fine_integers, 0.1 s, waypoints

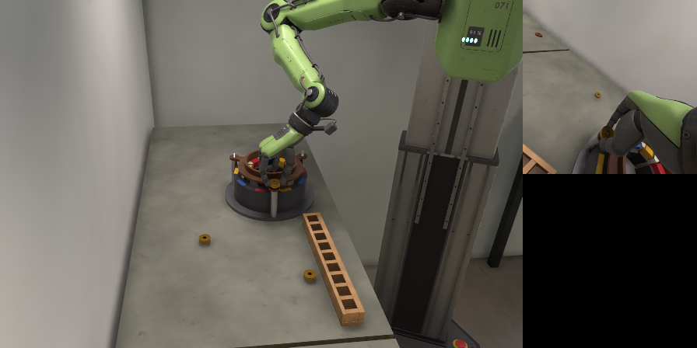R 256 -396 115, 2 0 -100, 56 -83 2, 11, tips 17 29 125, 16 66 125, 7 45 70, -10 42 62. Base. Camera 1229 -97 725, -82 -28 -50, -34 94 2
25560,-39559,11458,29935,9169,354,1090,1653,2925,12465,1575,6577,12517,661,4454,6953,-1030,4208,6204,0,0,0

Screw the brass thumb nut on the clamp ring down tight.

25577,-39522,11489,29928,9165,370,1512,1679,2508,12362,1432,6940,12522,660,4451,6872,-1029,4207,6213,-6,0,10
